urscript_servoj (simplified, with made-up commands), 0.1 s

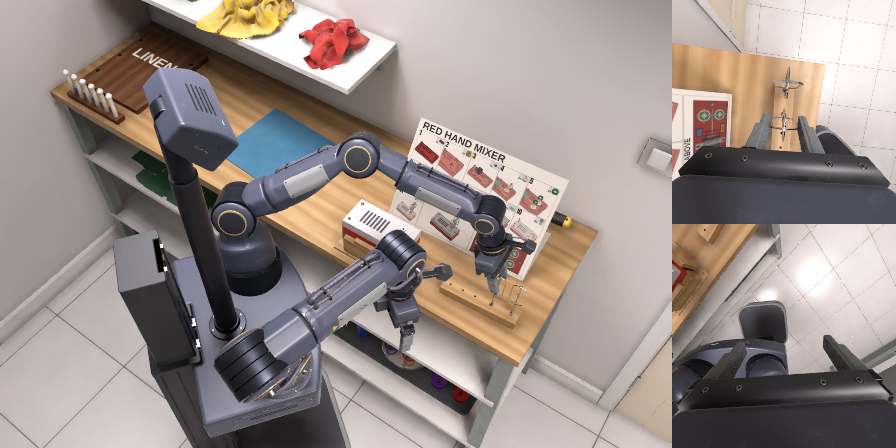R joints -41 -13 -21 108 -23 91 23, 296 -242 346, 0 0 -100, -1 -100 0, 110. L joints -21 68 16 50 -30 59 -12, 627 -110 136, 18 -23 -96, -78 -63 0, 38. Torso joints 577. Base. Camera 17 -838 1484, 17 60 -79, 95 -30 -2
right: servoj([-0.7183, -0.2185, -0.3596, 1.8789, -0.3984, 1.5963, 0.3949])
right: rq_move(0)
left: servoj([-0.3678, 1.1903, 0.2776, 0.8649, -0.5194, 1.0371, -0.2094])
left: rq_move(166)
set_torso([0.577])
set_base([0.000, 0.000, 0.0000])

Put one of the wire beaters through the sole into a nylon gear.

left: servoj([-0.3702, 1.1771, 0.2804, 0.8654, -0.5152, 1.0487, -0.2101])
left: rq_move(180)
set_base([0.000, 0.000, 0.0002])
